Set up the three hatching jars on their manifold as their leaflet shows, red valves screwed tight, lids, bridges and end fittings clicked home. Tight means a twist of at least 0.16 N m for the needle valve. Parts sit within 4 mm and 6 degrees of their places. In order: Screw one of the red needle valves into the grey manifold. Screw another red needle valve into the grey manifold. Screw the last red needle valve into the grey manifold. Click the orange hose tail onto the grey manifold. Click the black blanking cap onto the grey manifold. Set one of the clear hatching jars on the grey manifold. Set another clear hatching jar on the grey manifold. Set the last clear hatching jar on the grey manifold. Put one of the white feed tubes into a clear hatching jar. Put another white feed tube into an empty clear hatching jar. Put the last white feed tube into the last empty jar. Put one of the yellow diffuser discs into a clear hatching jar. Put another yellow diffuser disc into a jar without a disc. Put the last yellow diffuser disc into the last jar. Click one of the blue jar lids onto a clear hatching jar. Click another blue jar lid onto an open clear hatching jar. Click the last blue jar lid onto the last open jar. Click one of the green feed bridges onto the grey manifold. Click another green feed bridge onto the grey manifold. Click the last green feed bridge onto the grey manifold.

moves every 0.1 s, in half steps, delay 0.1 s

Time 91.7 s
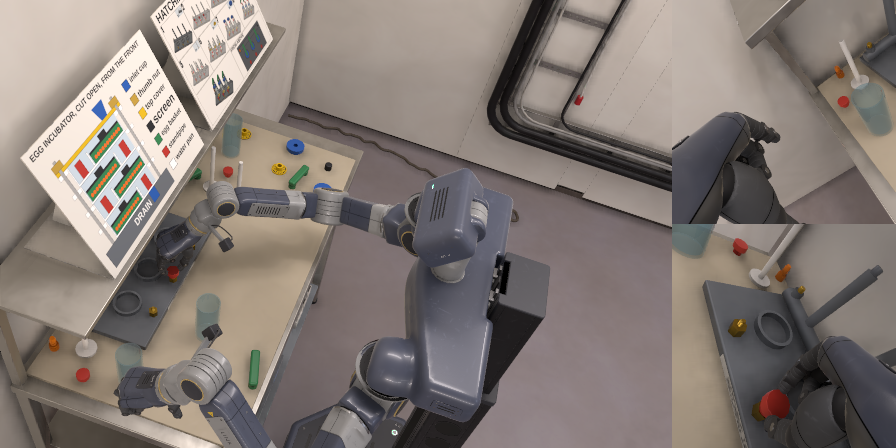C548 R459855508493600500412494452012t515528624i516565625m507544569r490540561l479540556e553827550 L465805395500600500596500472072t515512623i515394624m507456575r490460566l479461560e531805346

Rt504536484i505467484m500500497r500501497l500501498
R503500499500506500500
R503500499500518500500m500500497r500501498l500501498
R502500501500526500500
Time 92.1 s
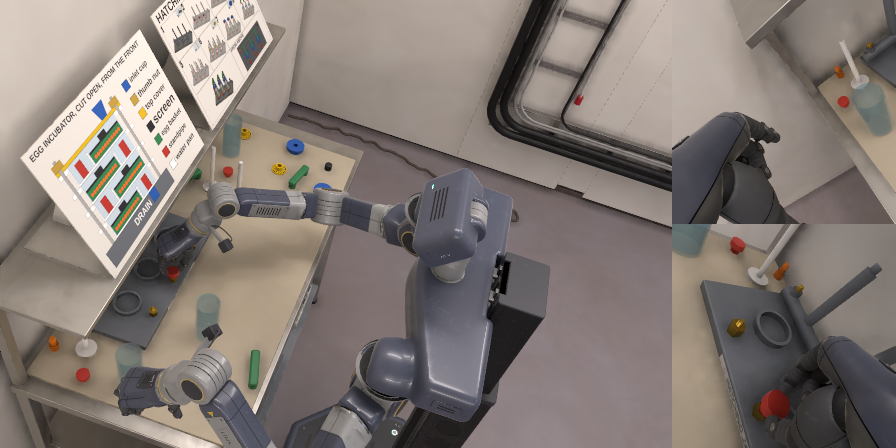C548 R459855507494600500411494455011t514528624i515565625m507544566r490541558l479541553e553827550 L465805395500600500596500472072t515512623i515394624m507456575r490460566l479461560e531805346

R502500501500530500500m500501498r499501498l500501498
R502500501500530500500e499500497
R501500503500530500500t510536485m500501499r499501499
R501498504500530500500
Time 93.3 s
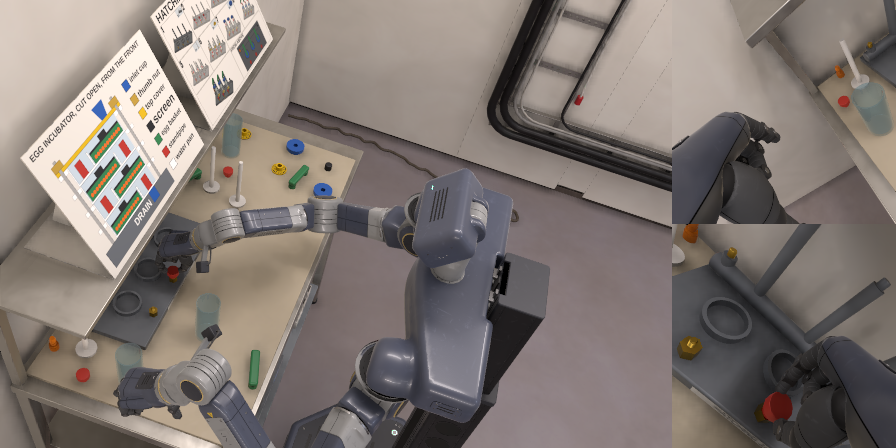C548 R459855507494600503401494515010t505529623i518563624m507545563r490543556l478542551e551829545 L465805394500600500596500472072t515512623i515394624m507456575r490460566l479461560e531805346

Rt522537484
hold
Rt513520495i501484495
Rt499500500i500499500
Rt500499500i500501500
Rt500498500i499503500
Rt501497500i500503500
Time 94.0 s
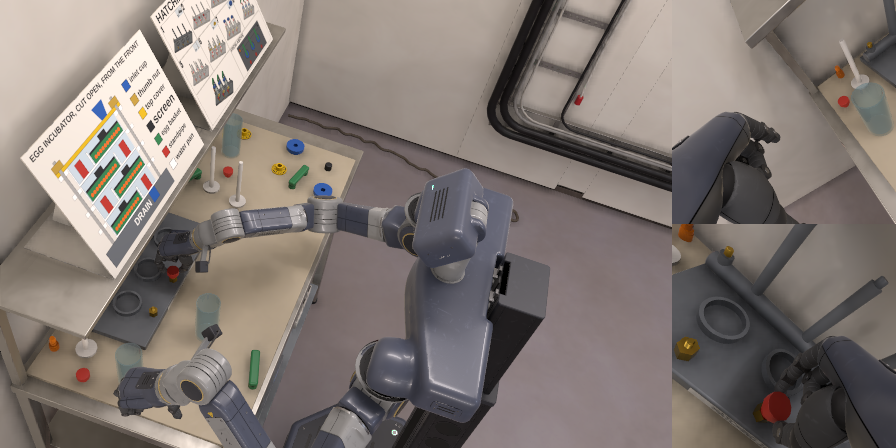C548 R459855507495600503401494516014t505526624i519565625m507545563r490543556l478542551e550829544 L465805394500600500596500472072t515512623i515394624m507456575r490460566l479461560e531805346

Rt503490500i499509500m500499503r500499502l500499501
Rt506490500i498511500m500499506r500497503l501497503
Rt507493500i498508500m500498507r500498506l501498505
Rt506498500i498502500m499499507r500499504
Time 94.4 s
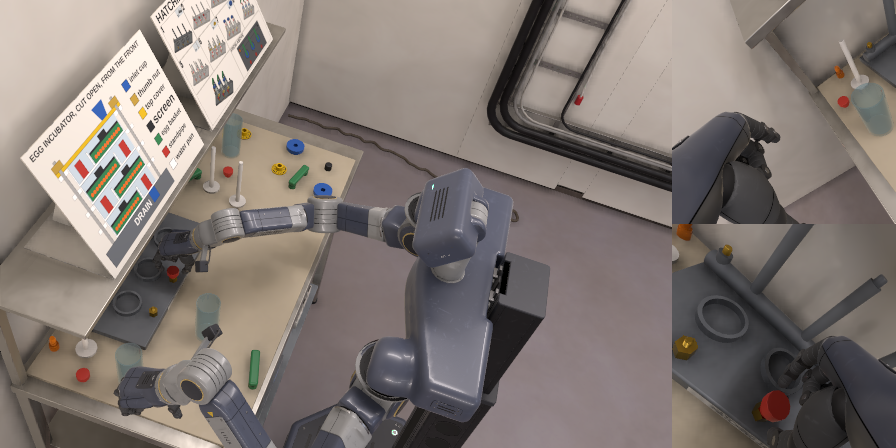C548 R459855507495600503401494516027t510517624i517575625m507544567r490541558l478540553e550829544 L465805395500600500596500472072t515512623i515394624m507456575r490460566l479461560e531805346

Rm499500505l500500502
Rr500500502l500500502
Ri499500500r500500502
R502490501m500500501r500500502e494488504
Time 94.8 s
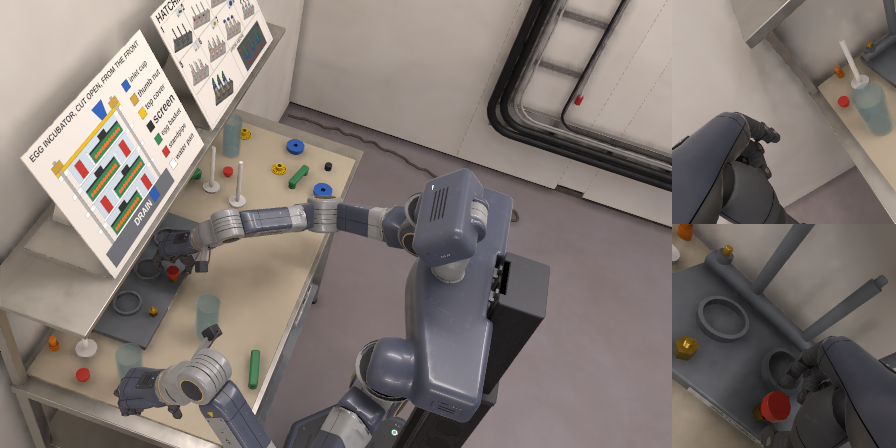C548 R459855507495600503401494516028t514517624i516576625m506544573r490540562l478539556e550829544 L465805394500600500596500472072t515512623i515394624m507456575r490460566l479461560e531805346

R502476501r500500502l501500502
R507472511502500501500t501501500r500500502
R511480529r500500502
R514486556504500501500l500500501
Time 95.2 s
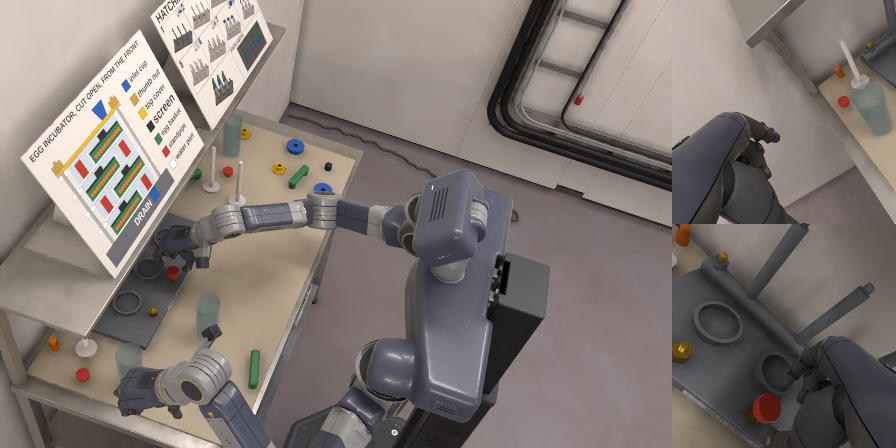C548 R459851509494600504401494516028t514517624i515576625m506543574r490540565l479539559e549827546 L465805394500600500596500472072t515512623i515394624m507456575r490460566l479461560e531805346

R518484574503498503500
R520480588505498504500
R521478595505498504500e540496544
R522476599505498504500e542494543
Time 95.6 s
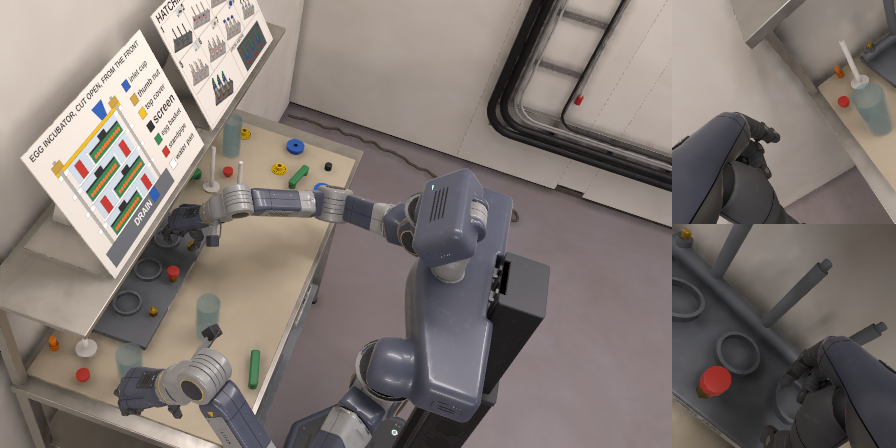C548 R463847525492599507401491515027t515517624i515576625m506543574r490540566l479539559e556828552 L465805395500600500596500472072t515512623i515394624m507456575r490460566l479461560e531805346

R522474599505496504500e542494538
R522472599505498504500e539492535
R520470598504498506500e537490532
R520470598504498506500
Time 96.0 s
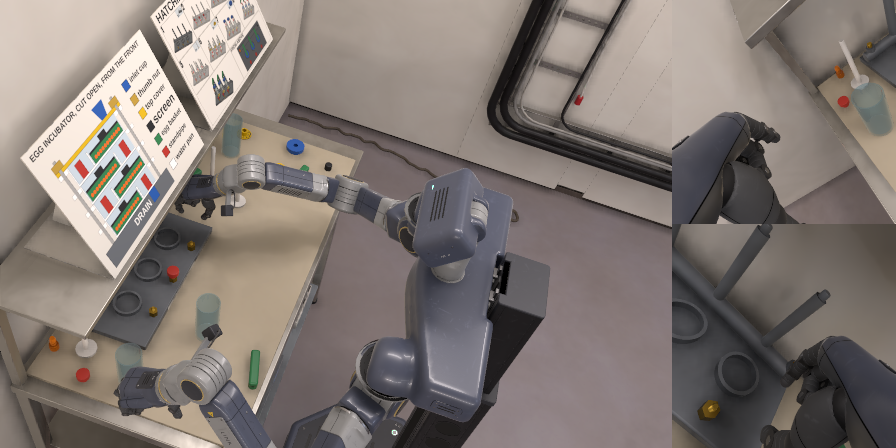C548 R467842547489599510402488512027t515517624i515576625m506543574r490540566l479539559e565826561 L465805395500600500596500472072t515512623i515394624m507456575r490460566l479461560e531805346

R520470598505498504500
R520468598503498503500
R518470598501498504500
R518472598501500504500e522480521
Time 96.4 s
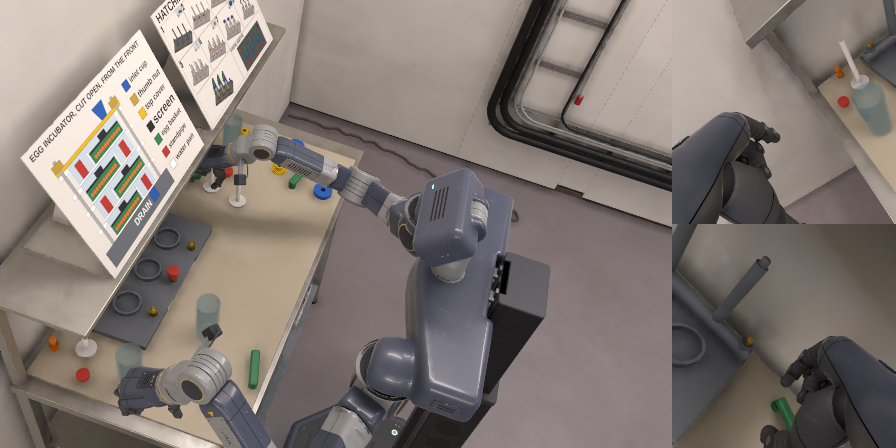C548 R470835569486598512402484510027t515517624i515576625m506543574r490540566l479539559e572824567 L465805395500600500596500472072t515512623i515394624m507456575r490460566l479461560e531805346

R520474598501500503500e518474521
R520482594501498503500e514478515
R517492584499498502500
R516506569498498499500
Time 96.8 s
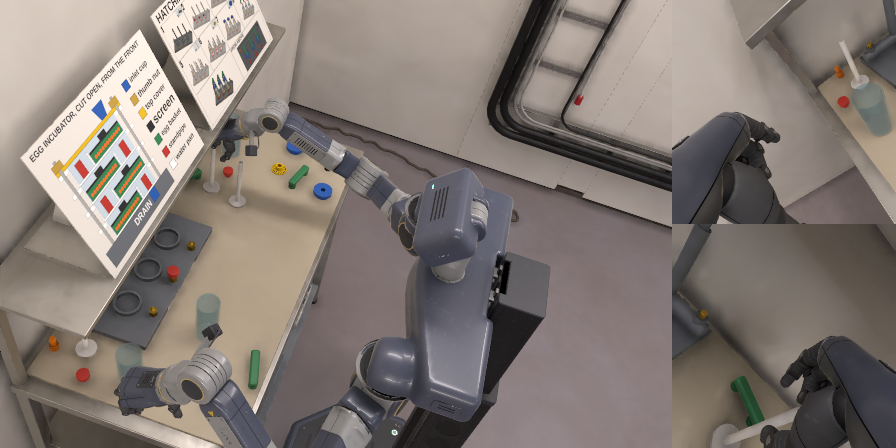C548 R474831590483598512402482509027t515517624i515576625m506543574r490540566l479539559e576819571 L465805395500600500596500472072t515512623i515394624m507456575r490460566l479461560e531805346

R517520555497496497500
R523540544494496494500
R528562540493496489500
R532574535492496487500
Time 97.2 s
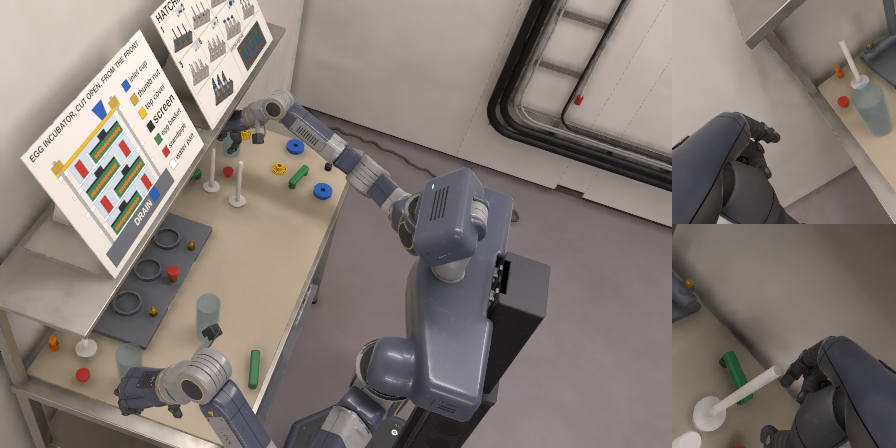C548 R478837601487599508401486507027t515517624i515576625m506543574r490540566l479539559e577818572 L465805395500600500596500472072t515512623i515394624m507456575r490460566l479461560e531805346

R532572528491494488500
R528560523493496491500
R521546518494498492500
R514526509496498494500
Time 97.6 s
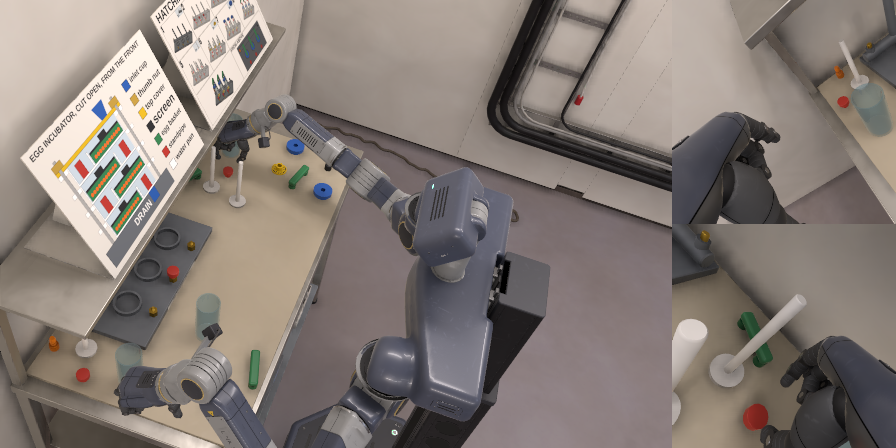C548 R484852607495600502400495504027t515517624i515576625m506543574r490540566l479539559e578821571 L465805395500600500596500472072t515512623i515394624m507456575r490460566l479461560e531805346

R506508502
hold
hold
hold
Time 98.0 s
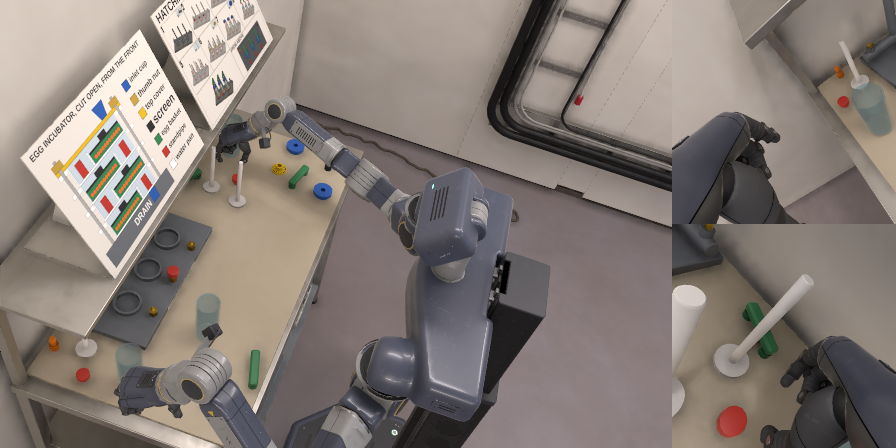C548 R485854608497600501400497503027t515517624i515576625m506543574r490540566l479539559e577821571 L465805395500600500596500472072t515512623i515394624m507456575r490460566l479461560e531805346

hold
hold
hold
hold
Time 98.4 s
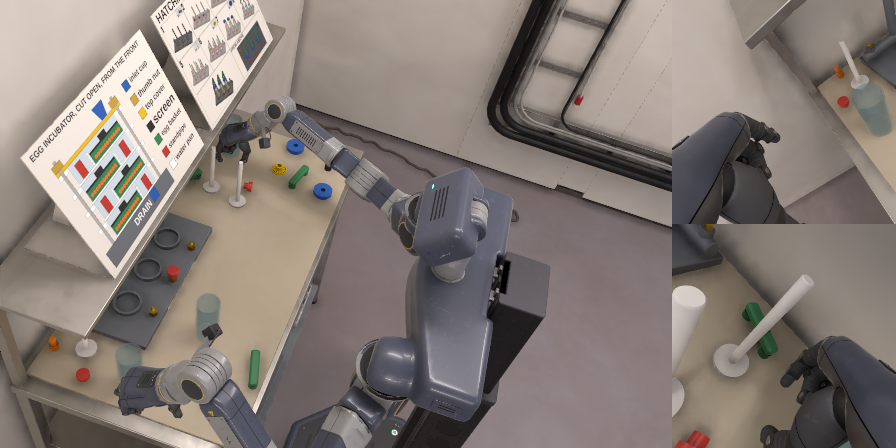C548 R485854608497600501400497503027t515517624i515576625m506543574r490540566l479539559e577821571 L465805395500600500596500472072t515512623i515394624m507456575r490460566l479461560e531805346

hold
R505498493499506504500
R508496490496514505500e520512503
R510494489493522508500
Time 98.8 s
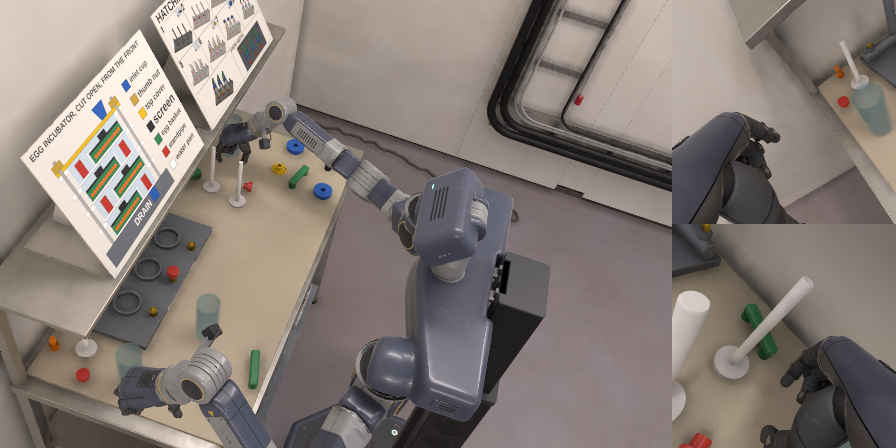C548 R485854607495600500400495507027t515517624i515576625m506543574r490540566l479539559e578822571 L465805395500600500596500472072t515512623i515394624m507456575r490460566l479461560e531805346

R513494488492528512500
R515498488490530511500
R516500491488532511500
R518500492487532512500
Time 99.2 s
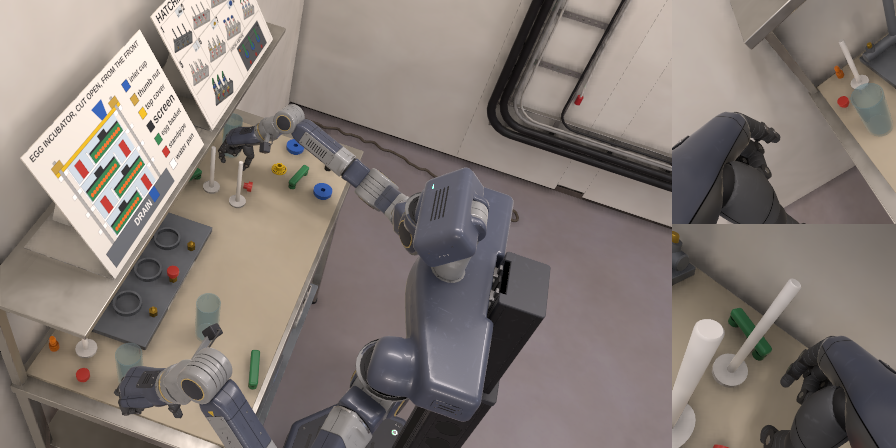C548 R487854605488599495405489528027t515517624i515576625m506543574r490540566l479539559e585828570 L465805395500600500596500472072t515512623i515394624m507456575r490460566l479461560e531805346

R520500492489532513500
R520500492490532511500
R519498490488532511500
R519498490487534512500
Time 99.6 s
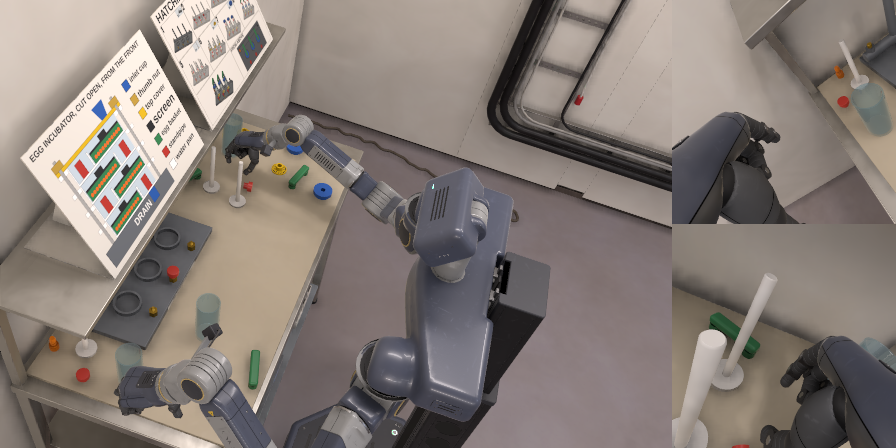C548 R491854603477597491416485551027t515517624i515576625m506543574r490540566l479539559e591836566 L465805395500600500596500472072t515512623i515394624m507456575r490460566l479461560e531805346

R520498492489534513500e520528480
R518498492489532513500
R518498492488532511500
R519498490488532511500
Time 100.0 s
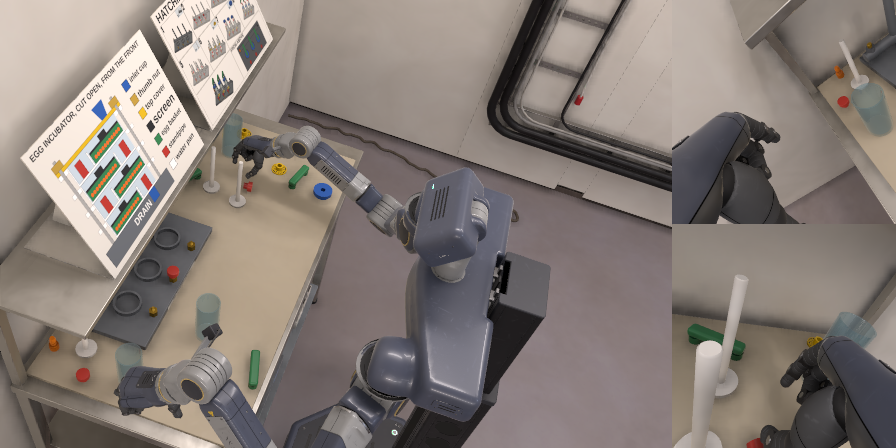C548 R494853601465593490433483572027t515517624i515576625m506543574r490540566l479539559e596842562 L465805395500600500596500472072t515512623i515394624m507456575r490460566l479461560e531805346

R519500490489532513500
R518502492489532513500
R518504492490534511500
R517504489490534511500
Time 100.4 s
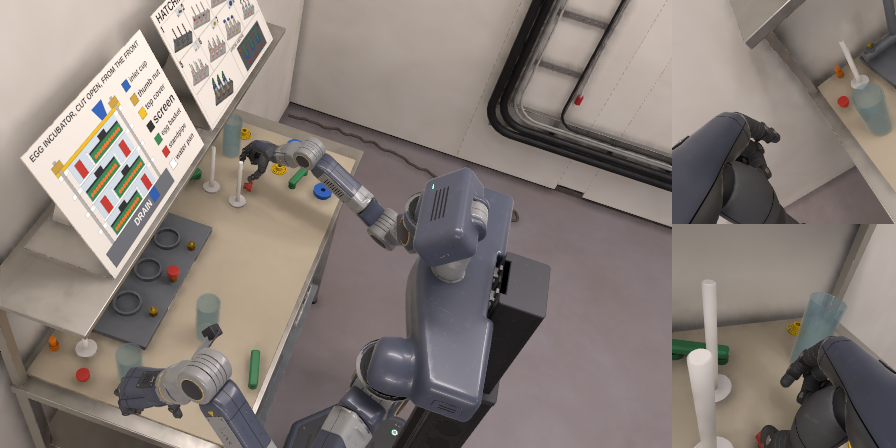C548 R497853600454588492454484588027t515517624i515576625m506543574r490540566l479539559e597849555 L465805395500600500596500472072t515512623i515394624m507456575r490460566l479461560e531805346

R517506489487532512500
R518506492487532512500e502520475
R518508492490532511500
R519508490490532511500
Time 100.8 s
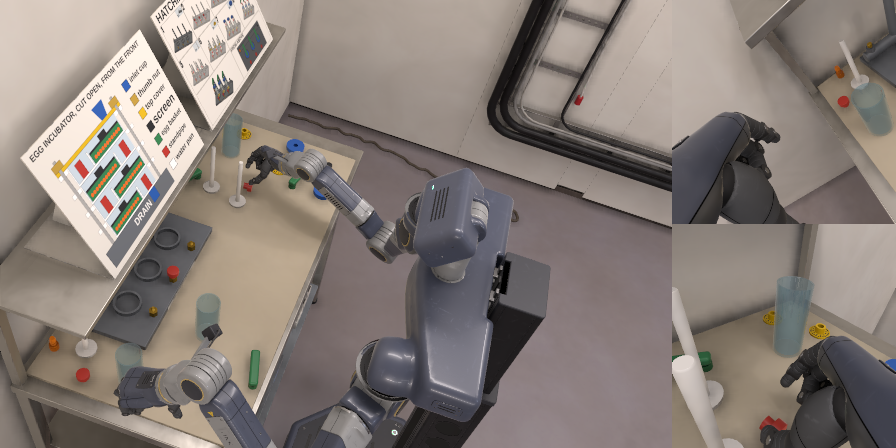C548 R500854598445583497479490597027t515517624i515576625m506543574r490540566l479539559e598854548 L465805395500600500596500472072t515512623i515394624m507456575r490460566l479461560e531805346

R517508489490532511500
R516508491490530511500
R513506492490526509500
R511504493493520508500
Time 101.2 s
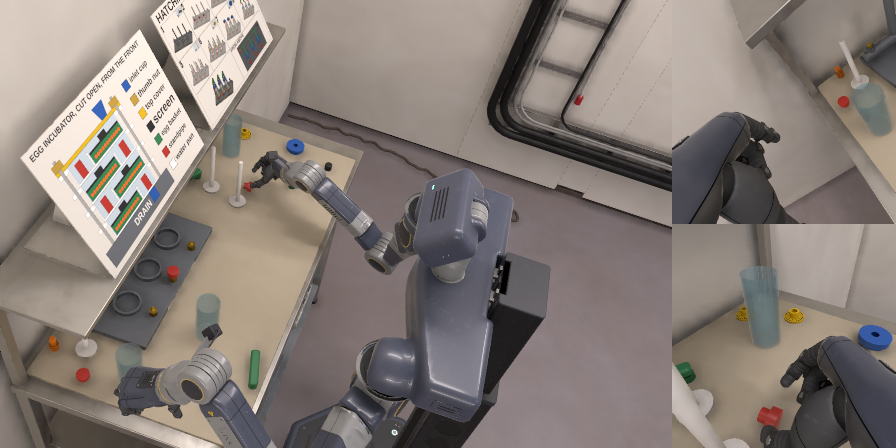C548 R503856596438578504503497600027t515517624i515576625m506543574r490540566l479539559e597858541 L465805395500600500596500472072t515512623i515394624m507456575r490460566l479461560e531805346

R508502494496514505500
R505502498
R503500499499502502500
R502500501
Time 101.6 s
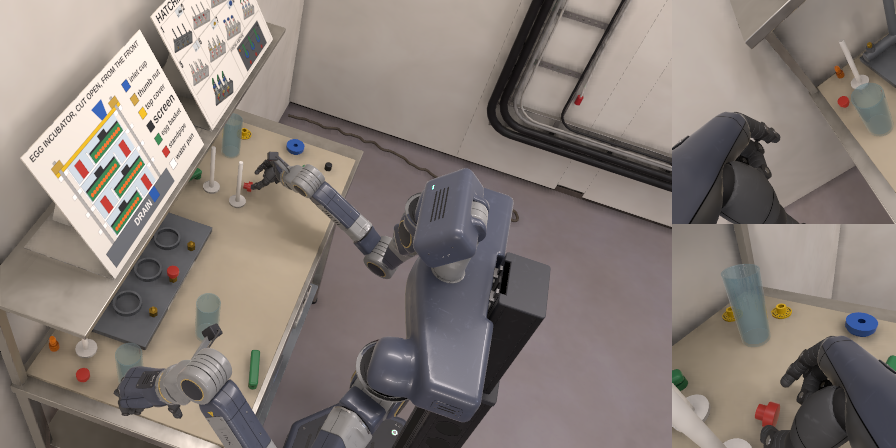C548 R504857595436577508511499599027t515517624i515576625m506543574r490540566l479539559e597860539 L465805395500600500596500472072t515512623i515394624m507456575r490460566l479461560e531805346

hold
hold
hold
R497518501498500499500t500504500i500496500
R493536502499502497500
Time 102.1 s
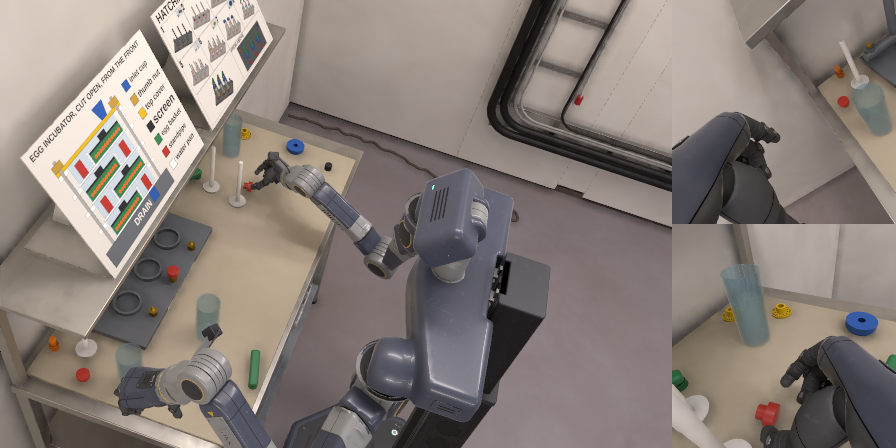C548 R504857595436576508511500599027t515517624i515576625m506543574r490540566l479539559e597860538 L465805395500600500596500472072t515512623i515394624m507456575r490460566l479461560e531805346

R489540500i500496500
R490534499500500500500t500503500i500496500
R496520499i500496500
Rt500503500i500496500
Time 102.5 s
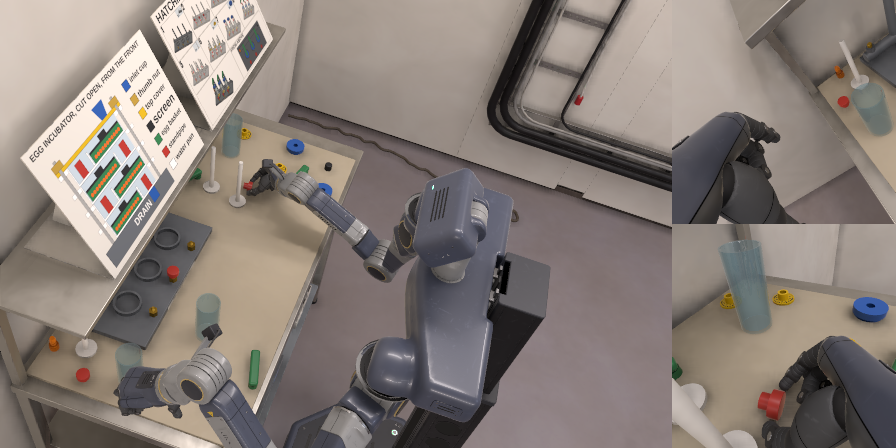C548 R502865595437577507512500599020t515522624i515571625m506543574r490540566l479539559e597861536 L465805395500600500596500472072t515512623i515394624m507456575r490460566l479461560e531805346

Ri500496500
Rt500503500i500496500
Rt500503501i500496500
Ri500496500
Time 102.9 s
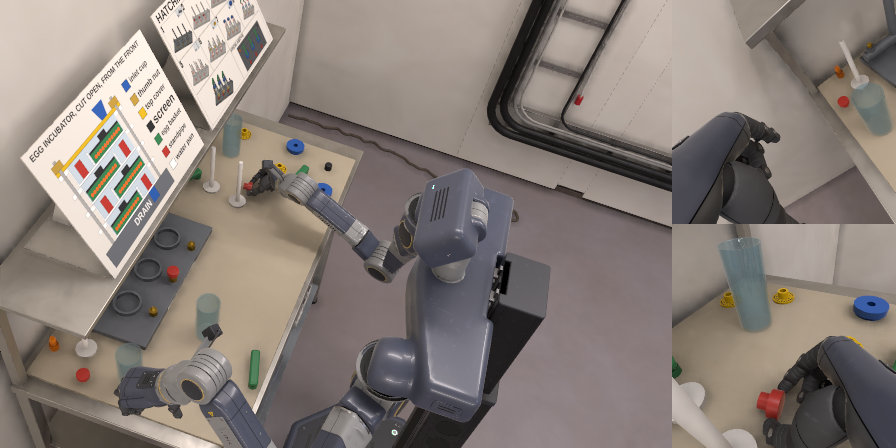C548 R502865595436577508512500599016t515524624i515567625m506543574r490540566l479539559e597861536 L465805395500600500596500472072t515512623i515394624m507456575r490460566l479461560e531805346

Rt500502500i500497499
Rt501508498i501491498m500500498r500500498l500500498
Rt501515496i502486496m500500497r500500497l501500497
Rt501516495i502485495m500500497
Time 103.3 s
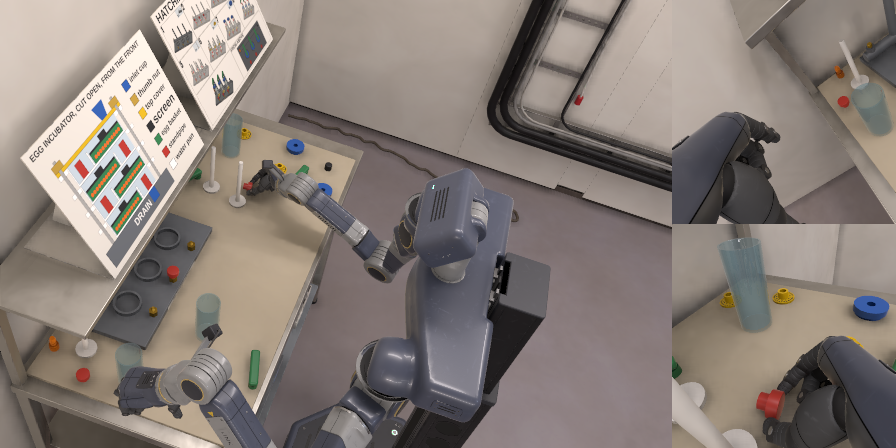C548 R502865595437577508512500599014t515525624i515565625m506543573r490540565l478539558e597861536 L465805395500600500596500472072t515512623i515394624m507456575r490460566l479461560e531805346

Rt501518495i502483495m500500497r500500497l501501497
Rm500500497r500500497
Rl501499498
hold
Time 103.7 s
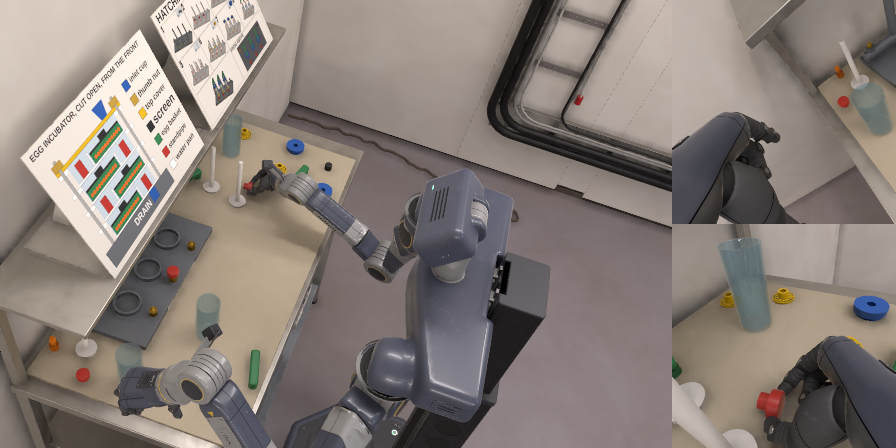C548 R502865595437577508512500599013t515526624i515565625m506544569r490540561l479540555e597861536 L465805395500600500596500472072t515512623i515394624m507456575r490460566l479461560e531805346

Rm500500499
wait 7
R502486501e500492513
R501474503503496497500e497490520
R501474504507492492500e495490521
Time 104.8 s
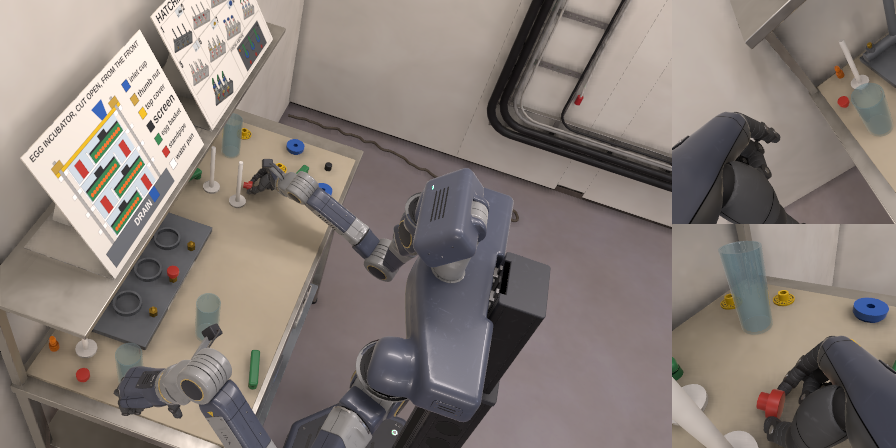C548 R502863595437577508512500599013t515526624i515565625m506544568r490540560l480538554e597860537 L465805395500600500596500472072t515512623i515394624m507456575r490460566l479461560e531805346

R501480504511488487500e495490521
R500486506515484482500
R499492508518480479500
R499496508521480478500
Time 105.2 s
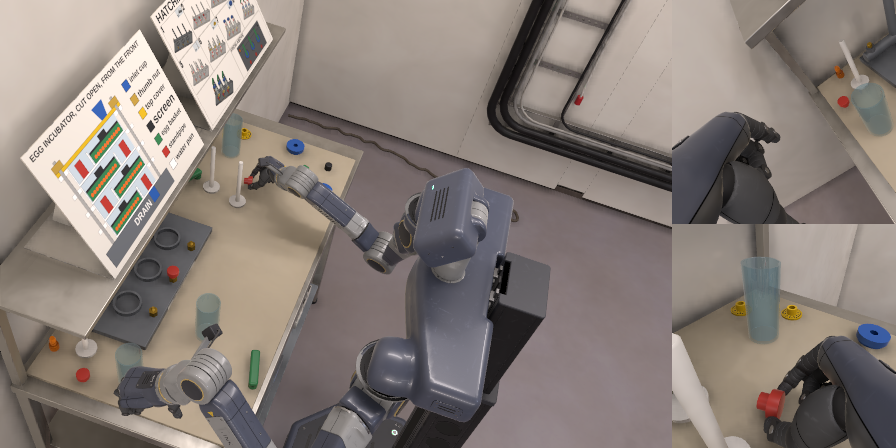C548 R502860597445583509501490599013t515526624i515565625m506544568r490540560l480538554e596858541 L465805395500600500596500472072t515512623i515394624m507456575r490460566l479461560e531805346

R499498508521480478500
R499498508519480477500
R499498508519480477500
R500498506519480477500
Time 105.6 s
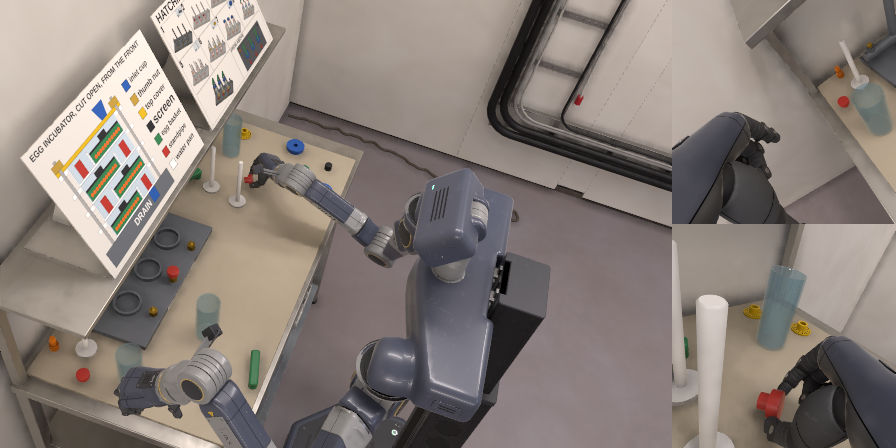C548 R502860599458590515483476596013t515526624i515565625m506544568r490540560l480538554e596856545 L465805395500600500596500472072t515512623i515394624m507456575r490460566l479461560e531805346

R500498506518480479500
R499498508518480479500e505486523
R499498508519478477500
R500496506519478477500
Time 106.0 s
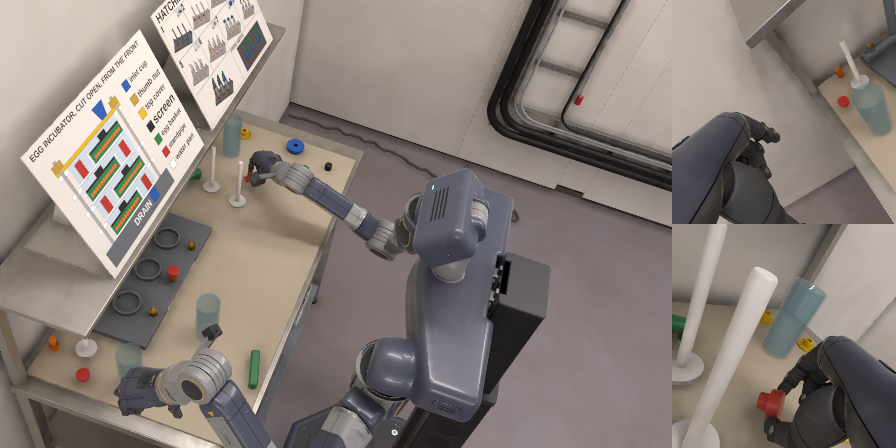C548 R501860601471593522464468587013t515526624i515565625m506544568r490540560l480538554e597854549 L465805395500600500596500472072t515512623i515394624m507456575r490460566l479461560e531805346

R500496506519480477500
R500496506519480477500
R500496506516480478500
R500498506516480478500
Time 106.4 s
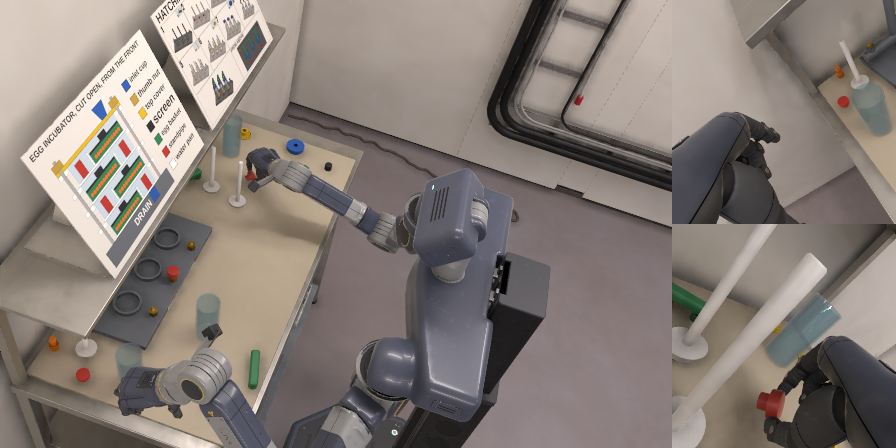C548 R501859602484593532444464575013t515526624i515565625m506544568r490540560l480538554e597851553 L465805395500600500596500472072t515512623i515394624m507456575r490460566l479461560e531805346

R500498506519480477500
R500498506519480477500
R500498506517480476500e504478525
R500498506517478476500
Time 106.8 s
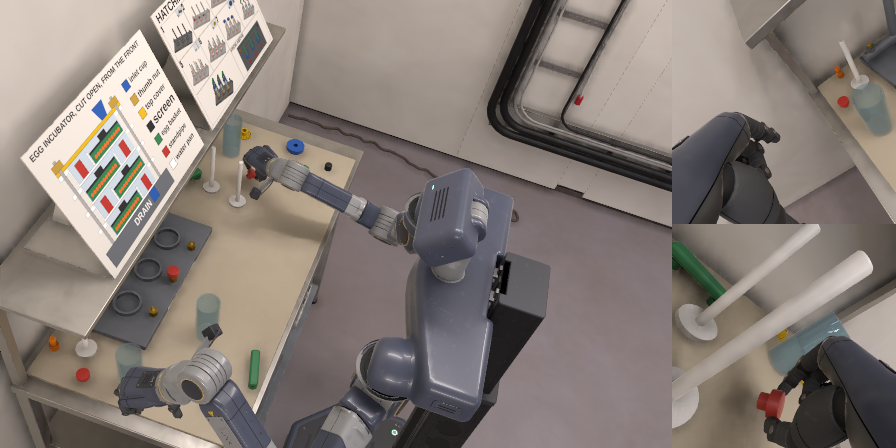C548 R501859604494590543428466561013t515526624i515565625m506544568r490540560l480538554e598848557 L465805395500600500596500472072t515512623i515394624m507456575r490460566l479461560e531805346

R500498506517478476500
R500500506517480476500
R500500506517480476500
R502498507518480479500
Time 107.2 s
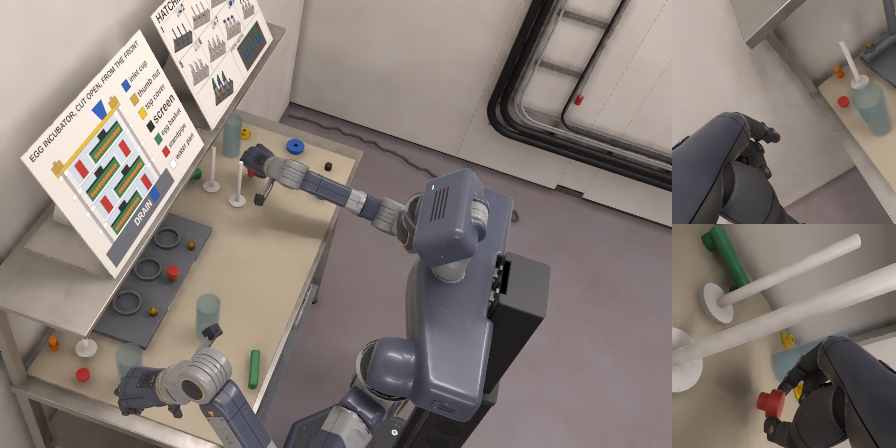C548 R501859606503584554414474544013t515526624i515565625m506544568r490540560l480538554e598843561 L465805395500600500596500472072t515512623i515394624m507456575r490460566l479461560e531805346

R502500505518480479500
R502500507517480476500
R502502507517480476500
R500502506517480476500
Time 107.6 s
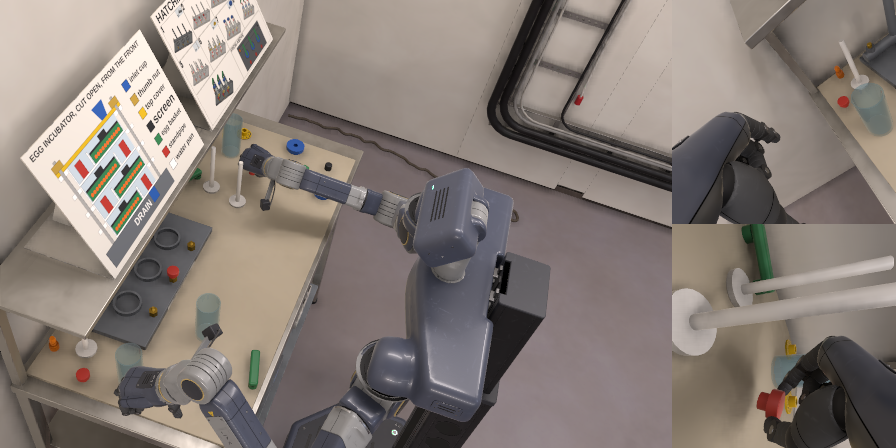C548 R501859608507575566405485527013t515526624i515565625m506544568r490540560l480538554e599840565 L465805395500600500596500472072t515512623i515394624m507456575r490460566l479461560e531805346

R501504504516480478500
R501508503512484483500e504482514
R502514501509488486500
R502520501
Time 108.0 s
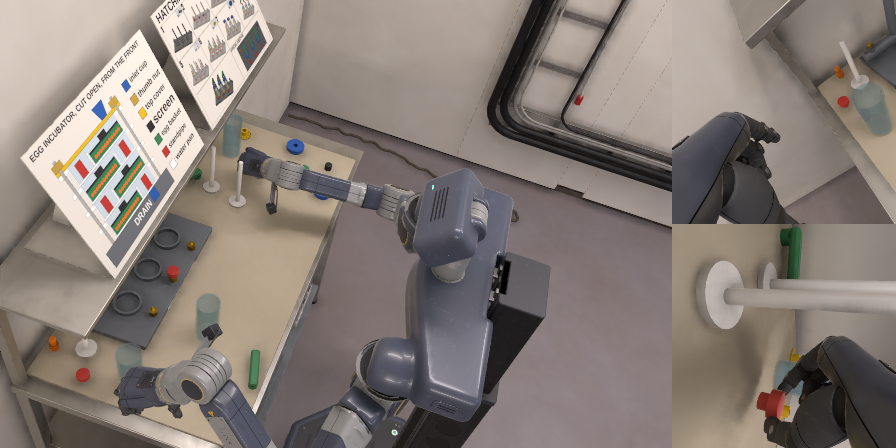C548 R501860609509566575401498513013t515526624i515565625m506544568r490540560l480538554e600836568 L465805395500600500596500472072t515512623i515394624m507456575r490460566l479461560e531805346

R502524501503498499500
R503518499
R503506499500500500500
hold
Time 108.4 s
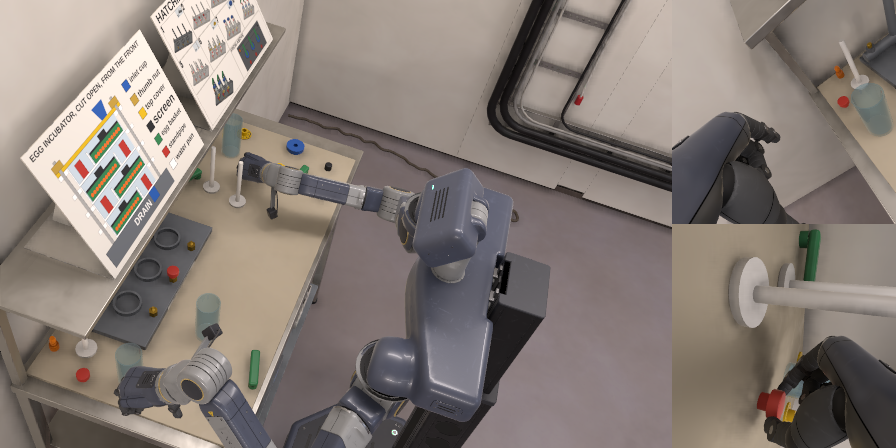C548 R501864610508564576401499511013t514526624i515565625m506544568r490540560l480538554e600837567 L465805395500600500596500472072t515512623i515394624m507456575r490460566l479461560e531805346

R502500501
Rt501513497i502487497l500499500
Rt501504499i501496499l500499500
R502498501t500499500i500501500l500501500
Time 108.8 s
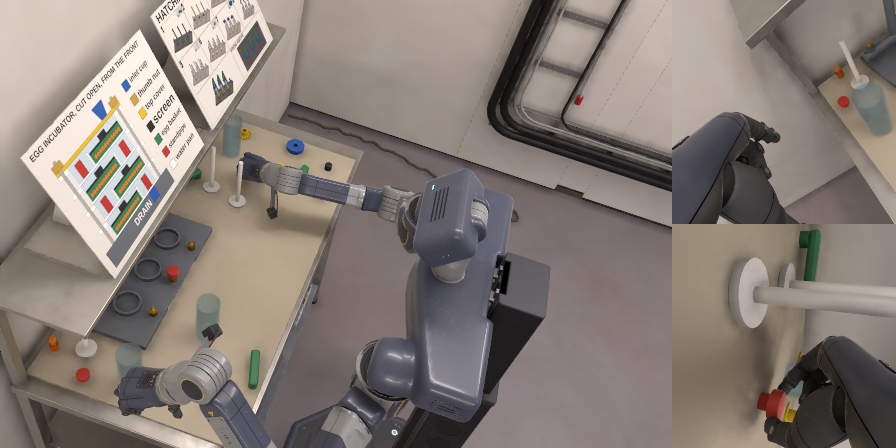C548 R501864610509564576401500511013t514526624i515565626m506544568r490540560l479538554e600837567 L465805395500600500596500472072t515512623i515394624m507456575r490460566l479461560e531805346

Rt500498500i500502500l500501500
R502496501t500497500i500503500
Rt500496500i500504500
R503494499t501490500i500511500m500500502r500500502l501500502
Rt501493500m500501503r500500504
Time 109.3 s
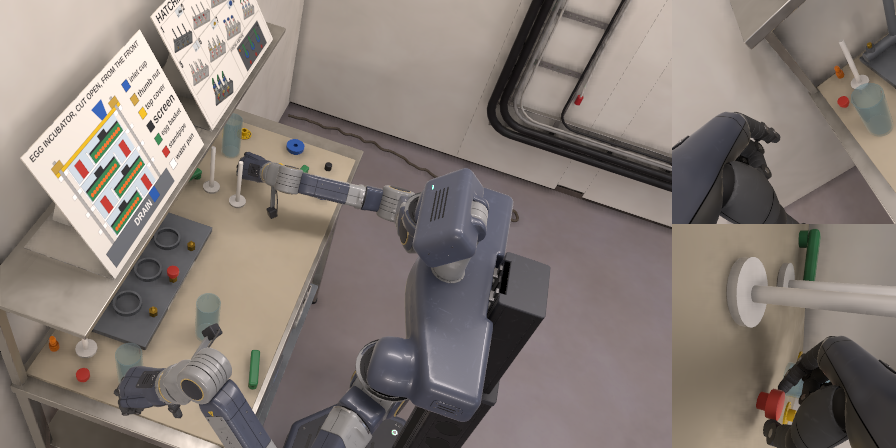C548 R501864610509564576401500512018t514523624i515569626m506544568r490540560l479539554e600837567 L465805395500600500596500472072t515512623i515394624m507456575r490460566l479461560e531805346

Rm500500505r500500504l500500502
Rm500500504r500500502l500500502
Rr500500502
Rt500496501i500503500r500500502l500500502
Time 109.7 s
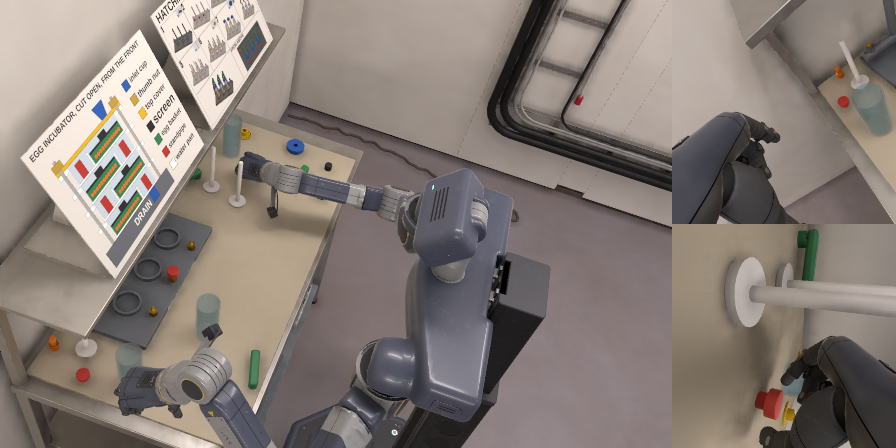C548 R501863610509564576401500512030t515516624i515579626m506544573r490540564l479538557e600837567 L465805395500600500596500472072t515512623i515394624m507456575r490460566l479461560e531805346

Rt500493501i500506500m500500501
Rt500494500
Rl500501501
R502496501
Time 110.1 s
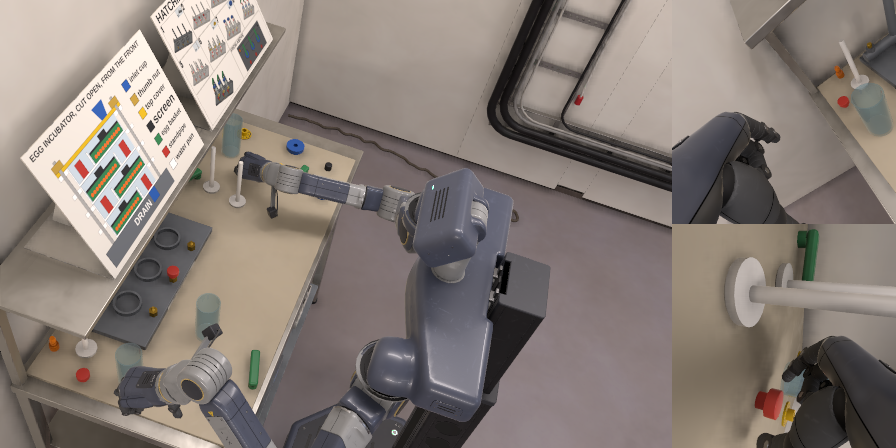C548 R501863610509564576401500512039t515510625i515584626m506544574r490540566l479538559e600836567 L465805395500600500596500472072t515512623i515394624m507456575r490460566l479461560e531805346

R502482505495502502500
R503468510486504504500
R505468510479504505500
R506476508474506508500
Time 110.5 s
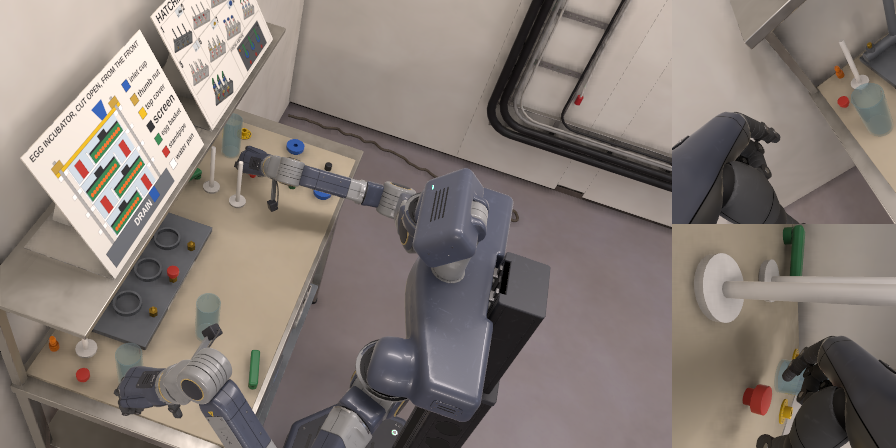C548 R501859611509570571401499513040t515509624i515584626m506544574r490540566l478539559e600835569 L465805395500600500596500472072t515512623i515394624m507456575r490460566l479461560e531805346

R504484506471508509500
R504490501467510509500
R504492501464510511500e494486506
R502494501464510511500e494488506
